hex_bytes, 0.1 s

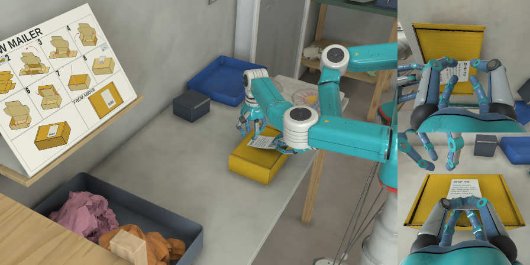R 287 966 1260, -77 43 47, 63 64 45, 1, tips 0 -7 123, 8 0 122, 0 8 123, -8 0 123. L 193 927 1265, 0 100 -1, -96 0 -27, 36, tips 0 24 123, 24 0 123, 0 -25 123, -24 0 123. Base. Camera 1868, 1 59 81, 100 -1 0

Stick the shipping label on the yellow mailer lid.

800800800800800800FF680080080080D80080C8008008008008008007927968688077EF82AB68800800800800800800800800800800800800800800800
